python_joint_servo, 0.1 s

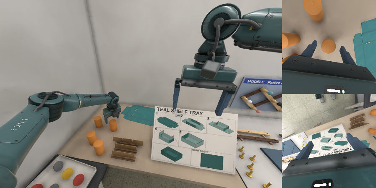R joints 124 23 -95 92 -58 98 -110, 412 -61 1268, 0 0 -100, 0 100 0, 110. L joints 89 39 -113 60 83 -66 -96, 612 386 951, 17 25 -95, 84 -54 1, 76. Torso joints 489. Base. Head 16 27. Camera 117 26 1446, 85 25 -45, 28 -96 0
right.servo_j([2.163, 0.405, -1.652, 1.608, -1.020, 1.704, -1.923])
right.gripper.move(0.110)
left.servo_j([1.552, 0.672, -1.970, 1.039, 1.453, -1.150, -1.683])
left.gripper.move(0.076)
torso.move(0.489)
base.move(0.000, 0.000, 0.000)
head.move(0.284, 0.472)

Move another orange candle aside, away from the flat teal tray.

left.servo_j([1.512, 0.657, -1.965, 1.007, 1.444, -1.120, -1.686])
